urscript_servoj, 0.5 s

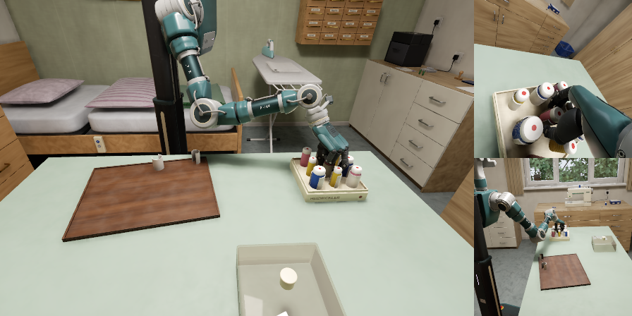R joints 24 22 -6 87 3 -78 35, 614 -322 71, 0 0 -100, 85 -52 0, 33, tips 15 22 124, 24 70 125, 6 71 125, -10 43 56, -22 41 51. Torso joints 763. Base. Camera 473 -997 487, -19 82 -54, 97 24 3
servoj([0.4191, 0.3923, -0.1050, 1.5116, 0.0489, -1.3627, 0.6053])
rq_move(167)
set_thumb([0.015, 0.022, 0.124])
set_index([0.024, 0.070, 0.125])
set_middle([0.006, 0.071, 0.125])
set_ring([-0.010, 0.043, 0.056])
set_little([-0.022, 0.041, 0.051])
set_torso([0.763])
set_base([0.000, 0.000, 0.0000])

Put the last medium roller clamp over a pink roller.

servoj([0.4298, 0.4073, -0.0929, 1.5719, 0.0713, -1.4289, 0.5849])
rq_move(153)
set_thumb([0.015, 0.019, 0.124])
set_index([0.024, 0.074, 0.125])
set_middle([0.006, 0.074, 0.125])
set_ring([-0.010, 0.041, 0.064])
set_little([-0.021, 0.039, 0.055])
